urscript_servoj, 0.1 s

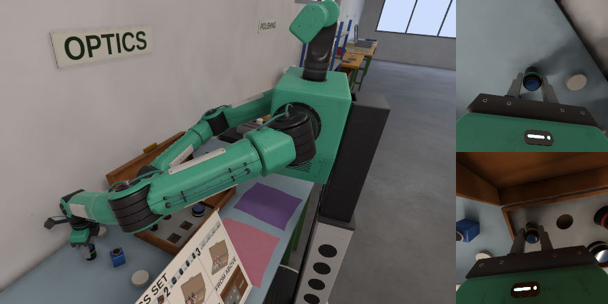R joints 65 -15 -99 55 -110 74 -96, 534 216 61, 1 0 -100, -15 -99 -1, 28. L joints 69 41 -99 61 -93 62 -133, 678 396 38, 0 -1 -100, 43 -90 1, 39. Torso joints 776. Base. Camera 46 898 829, 25 -84 -48, -95 -32 6
servoj([1.1395, -0.2676, -1.7264, 0.9589, -1.9138, 1.2999, -1.6832]) # right
rq_move(191) # right
servoj([1.2088, 0.7207, -1.7316, 1.0632, -1.6150, 1.0854, -2.3269]) # left
rq_move(164) # left
set_torso([0.776])
set_base([0.000, 0.000, 0.0000])

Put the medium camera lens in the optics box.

servoj([1.1330, -0.2724, -1.7301, 0.9471, -1.9158, 1.2933, -1.6876]) # right
rq_move(254) # right
servoj([1.2085, 0.7199, -1.7309, 1.0615, -1.6135, 1.0862, -2.3285]) # left
rq_move(241) # left
set_base([0.000, 0.000, -0.0001])
